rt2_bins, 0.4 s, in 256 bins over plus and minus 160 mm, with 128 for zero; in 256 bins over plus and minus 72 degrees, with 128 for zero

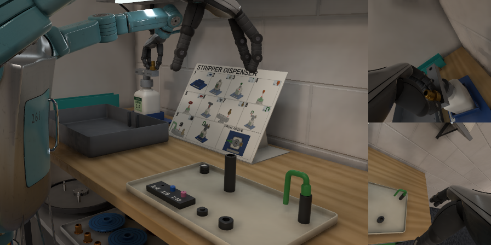R 502 -281 334, 0 0 -100, 100 0 0, 96, tips 15 -12 123, 21 106 124, 4 106 125. L 426 691 247, 0 0 -100, 76 -65 0, 24, tips 15 -28 125, 23 -67 125, 7 -67 126. Base. Camera 396 -869 381, 10 97 -23, 100 -10 1

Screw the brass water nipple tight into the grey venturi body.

0 128 128 128 128 128 128 0 128 128 128 128 128 128 128 128 128 128 128 128 128 128 126 238 128 126 127 128 130 128 128 131 128 128 128 128
